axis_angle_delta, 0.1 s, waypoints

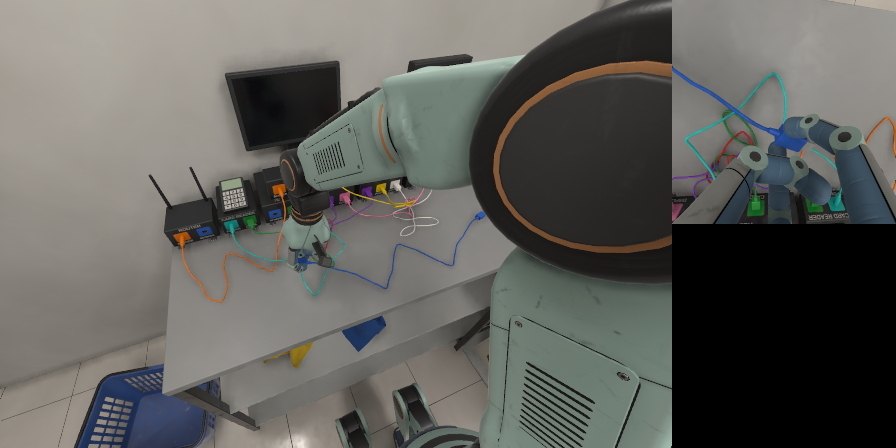R 405 127 110, 4 11 -99, 41 90 12, 22, tips 0 28 102, 14 0 144, -14 0 145. Base. Head -21 47. Camera 57 182 603, 64 -24 -73, -35 -94 0

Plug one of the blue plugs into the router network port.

position: 3.5 9.4 -1.0; rotation: 0.99 -0.15 0.01 0.8; gripper: 0.8; thumb: 0.0 0.0 0.0; index: -2.5 -0.4 -1.4; middle: 2.4 -0.3 -1.3
base: 0.0 0.1 0.0
head: 0.6 0.0
